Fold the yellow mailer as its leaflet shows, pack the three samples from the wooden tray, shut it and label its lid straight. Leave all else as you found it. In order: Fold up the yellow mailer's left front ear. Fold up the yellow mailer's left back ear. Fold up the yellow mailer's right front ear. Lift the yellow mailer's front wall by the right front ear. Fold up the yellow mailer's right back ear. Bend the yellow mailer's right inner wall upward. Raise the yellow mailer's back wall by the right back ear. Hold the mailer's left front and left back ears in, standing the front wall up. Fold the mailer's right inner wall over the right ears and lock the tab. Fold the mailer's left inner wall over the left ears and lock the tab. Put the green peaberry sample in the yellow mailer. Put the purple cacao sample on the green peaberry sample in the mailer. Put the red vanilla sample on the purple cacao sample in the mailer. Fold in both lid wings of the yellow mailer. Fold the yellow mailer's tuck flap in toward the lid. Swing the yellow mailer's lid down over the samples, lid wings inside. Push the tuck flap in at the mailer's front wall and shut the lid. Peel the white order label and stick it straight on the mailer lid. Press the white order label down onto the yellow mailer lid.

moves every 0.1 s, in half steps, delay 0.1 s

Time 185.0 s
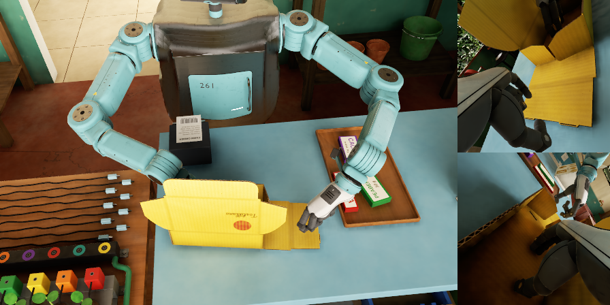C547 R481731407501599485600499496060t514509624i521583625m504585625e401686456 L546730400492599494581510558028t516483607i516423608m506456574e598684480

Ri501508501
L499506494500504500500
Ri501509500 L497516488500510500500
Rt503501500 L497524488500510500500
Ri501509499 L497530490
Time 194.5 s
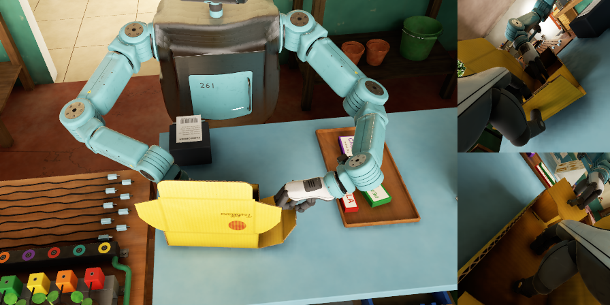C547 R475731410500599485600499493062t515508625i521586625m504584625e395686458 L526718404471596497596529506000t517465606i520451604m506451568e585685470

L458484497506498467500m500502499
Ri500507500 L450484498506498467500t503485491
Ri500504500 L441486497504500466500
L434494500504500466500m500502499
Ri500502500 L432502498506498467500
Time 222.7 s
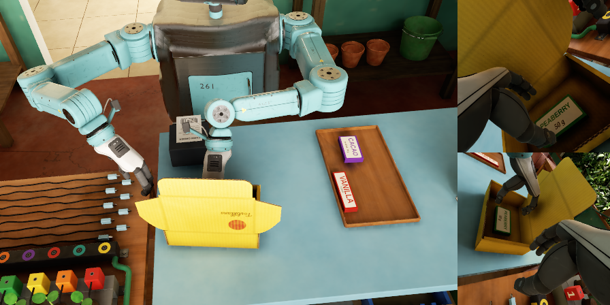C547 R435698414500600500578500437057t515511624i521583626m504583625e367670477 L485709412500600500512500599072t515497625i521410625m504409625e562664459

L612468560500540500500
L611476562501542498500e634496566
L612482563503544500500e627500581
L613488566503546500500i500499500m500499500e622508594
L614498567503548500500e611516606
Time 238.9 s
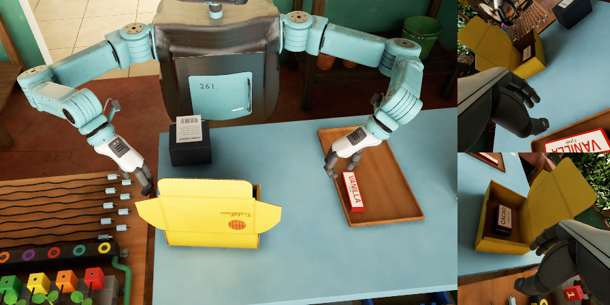C547 R435698414500600500578500437057t515511624i521583626m504583625e367670477 L565707427500600500596500527032t515476624i521429625m504429625e612672495

L527526507500518500500t500502500i500499500m500499500
L527526507500518500500t500505500i500495500m500495500
L527526507500520500500t500502500i500498500m500499500
L527528504500520500500t500506500i500494500m500495500
L527530504500518500500i500496500
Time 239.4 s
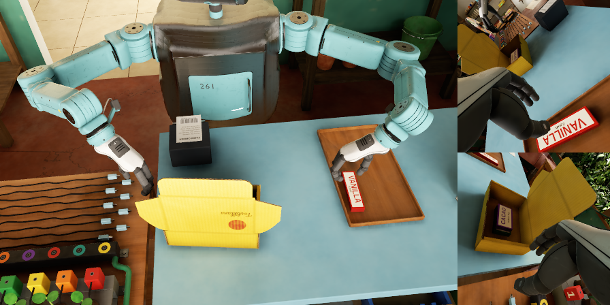C547 R435698414500600500578500437057t515511624i521583626m504583625e367670477 L572714428499600500600501510040t515481624i521425625m504425625e611675495

L521542505500514500500
L515560503501510498500t500501500
L509560501
L503546500
L503528500
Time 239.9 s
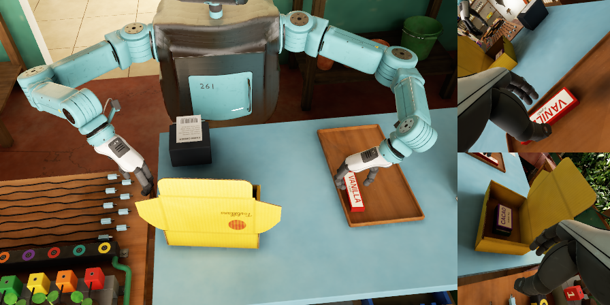C547 R435698414500600500578500437057t515511624i521583626m504583625e367670477 L576726429500600501600500500048t515485624i521421625m504422625e611679495

L506516499
L507510500
L509508501
L507506500
Lm500499501
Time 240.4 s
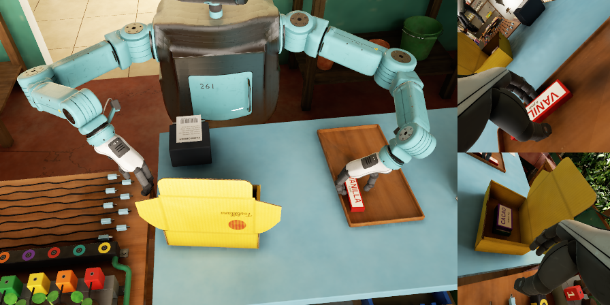C547 R435698414500600500578500437057t515511624i521583626m504583625e367670477 L578730429500600500600500500048t515485624i521421625m504422625e611680495

hold
Lt501499500i500501500m500500501
Lt501493500i500507500m500505500
Lt500490500i500510500
Lt500496500i500505500m500506499
Lt500497500i500504500m500505500
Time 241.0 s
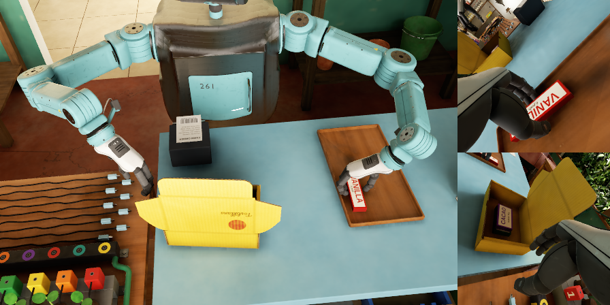C547 R435698414500600500578500437057t515511624i521583626m504583625e367670477 L578730429500600500600500500035t515478624i521429625m504426625e611680495

Lt500501500i500501500m499500500
Lt500496500i500503500m500499500
Lt501492499i500505499m500501499
Lt501490498i500506498
Lm500502499
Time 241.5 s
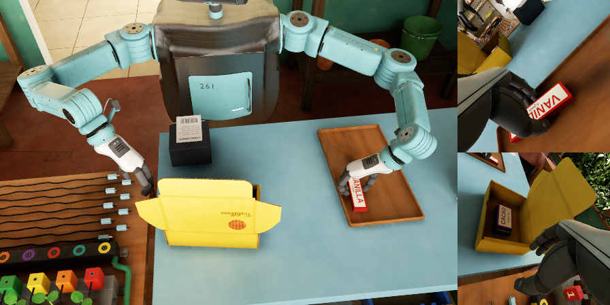C547 R435698414500600500578500437057t515511624i521583626m504583625e367670477 L578730429500600500600500500032t515477624i521430625m504428625e611680495

Lt501490498i500508499m500504500
hold
L500502500
Lm500503499
hold
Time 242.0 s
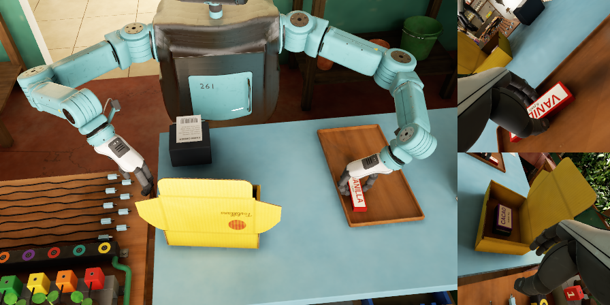C547 R435698414500600500578500437057t515511624i521583626m504583625e367670477 L578730429500600500600500500031t515476624i522431626m504429625e611680495

hold
hold
L502466501e503482502
L500432500e504470501
L496412499498498499500
L487414498500492500500
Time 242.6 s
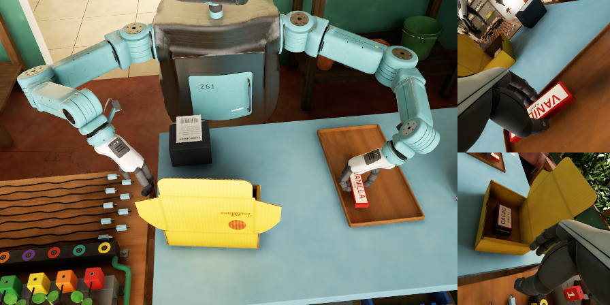C547 R435698414500600500578500437057t515511624i521583626m504583625e367670477 L578721429500600500600500501031t515476624i522431626m504429625e611676495

L460422491500476500500
L430436484500458500500
L409460479500446500500
L399480477499438502500e498486496
L394488476499436502500
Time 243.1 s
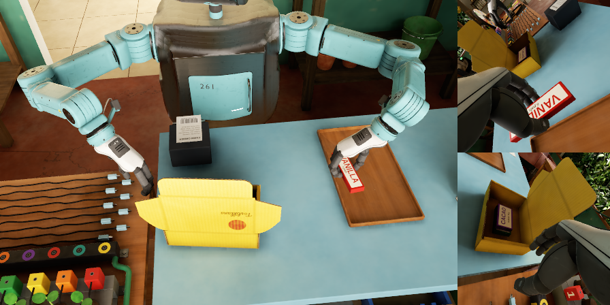C547 R435698414500600500578500437057t515511624i521583626m504583625e367670477 L562705425501600500594499533031t515476624i522431626m504429625e611671494

L393490478499436502500
L391492477499436502500
L391492477499436502500
L387492476499436502500
L383494475500436503500e422470420
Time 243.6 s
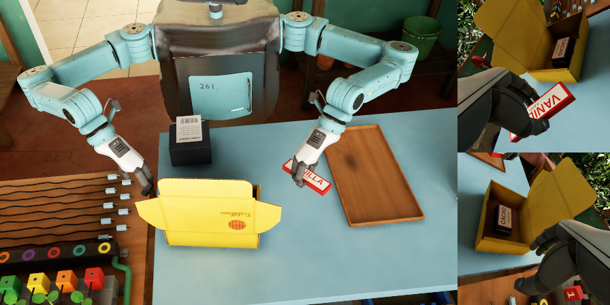C547 R435698414500600500578500437057t515511624i521583626m504583625e367670477 L534703419501600500561499579031t515476624i522431626m504429625e602667481

L377502473499442502500
L374508474499450502500
L371518477499462502500
L373524478499470502500
L373528478500476500500e369504453
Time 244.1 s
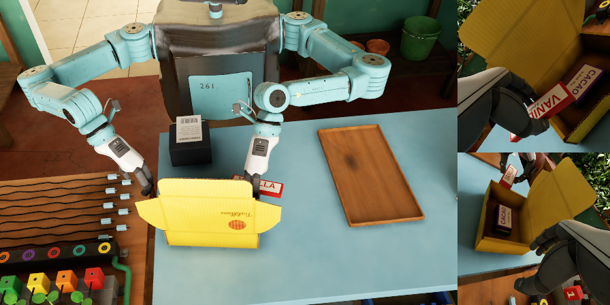C547 R435698414500600500578500437057t515511624i521583626m504583625e367670477 L501705413500600500521500598031t515476624i522431626m504429625e572664461

L381526481500478500500e373500468
L425516488
L473506496
L501502498499498502500
hold
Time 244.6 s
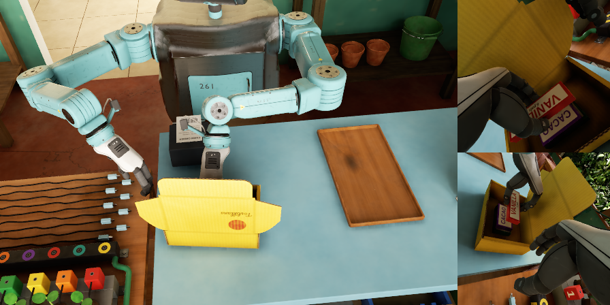C547 R435697414500600500578500437057t515511624i521583626m504583625e367670477 L481709410500600500509500600031t515476624i522431626m504429625e553664457

hold
hold
L503526500
L503550500
L500550500
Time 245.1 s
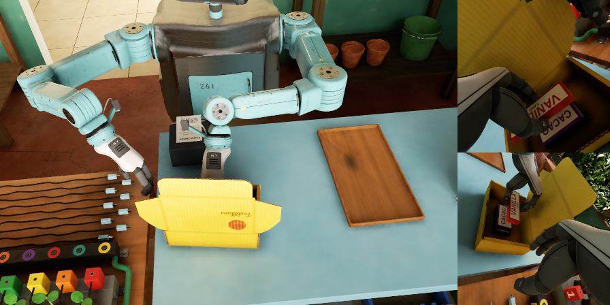C547 R435697414500600500578500437057t515511624i521583626m504583625e367670477 L481713410500600500508500600031t515476624i522431626m504429625e554667457

L500534500
L500526500
L500522500
hold
L500504500
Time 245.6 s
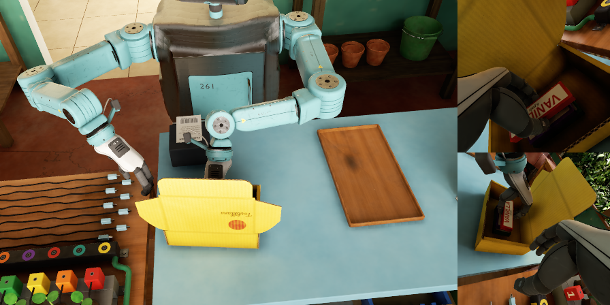C547 R435698414500600500578500437057t515511624i521583626m504583625e367670477 L481721410500600500508500600031t515476624i522431626m504429625e554671457

hold
L500500500
hold
Lt500495499i499504499m500501500
Lt501500500i500501500m500501500
Lt500501500i500499500m500499500
Lt500501500i500498500m500498500
Lt500501500i500497500m500497500
Lt500502500i500497500m500497500
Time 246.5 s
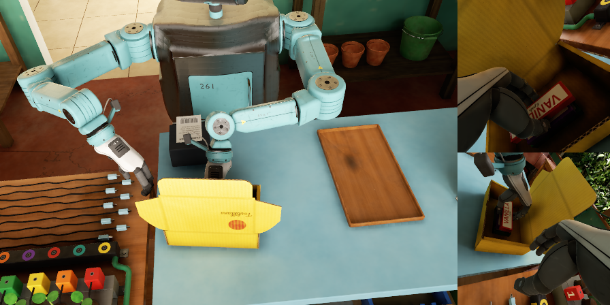C547 R435698414500600500578500437057t515511624i521583626m504583625e367670477 L481721410500600500508500600035t515479624i521429626m504428625e554671457

Lt500504500i500495500m500497500
hold
hold
Lm500499500
hold
hold
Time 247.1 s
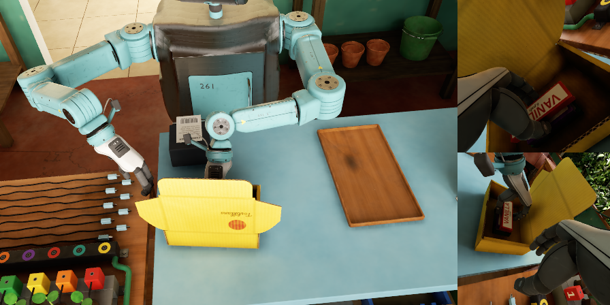C547 R435698414500600500578500437057t515511624i521583626m504583625e367670477 L481721410500600500508500600044t515482624i521423626m504424625e554671457

L500498500
hold
L500490500t500502500i500499500m500499500
L500474500
L500456500t500503500i500498500m500497500e500472500
L500446500e497464500
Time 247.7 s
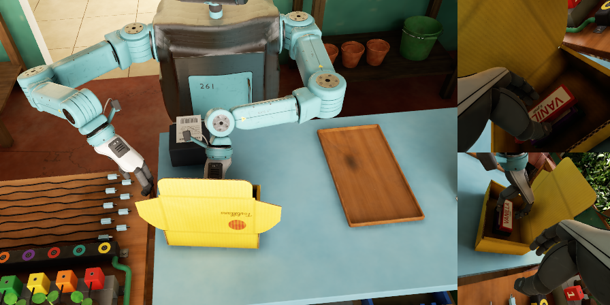C547 R435698414500600500578500437057t515511624i521583626m504583625e367670477 L481716410500600500508500600047t515484624i521422626m504422625e554668457

L500436500
L500426500
L500438500
L500468500
L500492500
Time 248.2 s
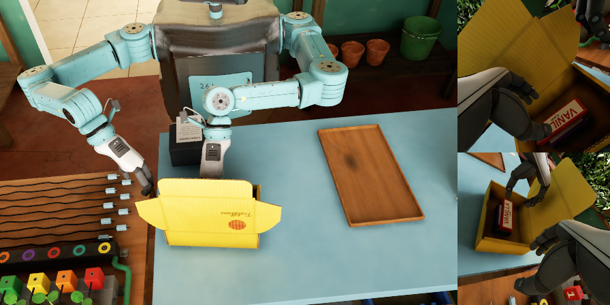C547 R435698414500600500578500437057t515511624i521583626m504583625e367670477 L481701410500600500508500600049t515486624i522421626m504420625e553660458

hold
hold
hold
Le495524497
Le493544495
Le495544497
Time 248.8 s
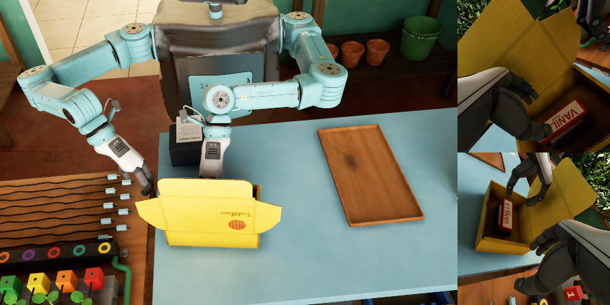C547 R435698414500600500578500437057t515511624i521583626m504583625e367670477 L481701410500600500508500600049t515486624i522421626m504420625e553665457

hold
hold
hold
hold
Re506520495
Re509534491
